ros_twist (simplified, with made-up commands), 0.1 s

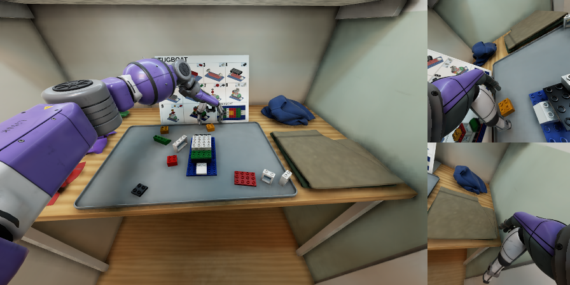R 513 -335 166, 0 0 -100, 99 -14 0, 96, tips 15 -12 123, 21 106 124, 4 106 125, -13 107 122. L 701 234 50, 0 0 -100, -61 79 0, 72, tips 15 -3 124, 24 -90 126, 6 -90 125, -10 -41 66. Base. Head 21 39. Camera 204 30 369, 72 27 -63, 35 -94 0

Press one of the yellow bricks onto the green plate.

right_twist: {linear: {x: 0.000, y: 0.000, z: 0.000}, angular: {x: 0.00, y: 0.00, z: 0.00}}
right_gripper: {position: 0.096}
right_thumb: {thumb_x: 0.000, thumb_y: 0.000, thumb_z: 0.000}
right_index: {index_x: 0.000, index_y: 0.000, index_z: 0.000}
right_middle: {middle_x: 0.000, middle_y: 0.000, middle_z: 0.000}
right_ring: {ring_x: 0.000, ring_y: 0.000, ring_z: 0.000}
left_twist: {linear: {x: 0.000, y: 0.000, z: 0.000}, angular: {x: 0.00, y: 0.00, z: 0.00}}
left_gripper: {position: 0.071}
left_thumb: {thumb_x: 0.000, thumb_y: 0.000, thumb_z: 0.000}
left_index: {index_x: 0.000, index_y: 0.000, index_z: 0.000}
left_middle: {middle_x: 0.000, middle_y: 0.000, middle_z: 0.000}
left_ring: {ring_x: 0.000, ring_y: 0.000, ring_z: 0.000}
cmd_vel: {linear: {x: 0.000, y: 0.000}, angular: {z: 0.00}}
head: {pan: 0.00, tilt: 0.00}
